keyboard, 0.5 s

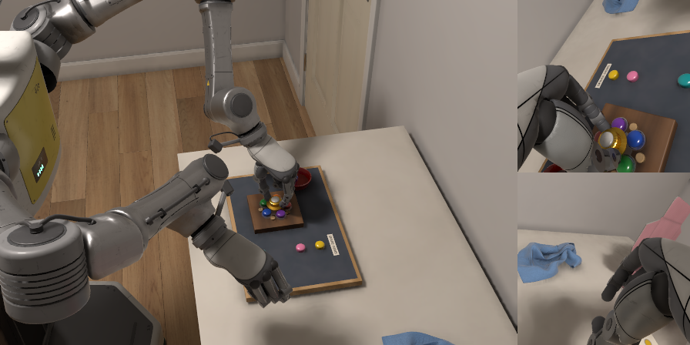R 9 925 696, 35 94 -6, 67 -29 -68, 10, tips 17 32 122, 18 70 124, 7 46 80, -11 43 71. L 20 1017 1024, 0 100 0, -87 0 50, 11, tips 15 -31 134, 17 -69 135, 7 -48 71, -11 -45 63. Base. Camera 1082, -1 68 74, 100 2 0

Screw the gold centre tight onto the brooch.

L> d2 e62 x11 middle 0 -1 -3 ring 0 -2 -3
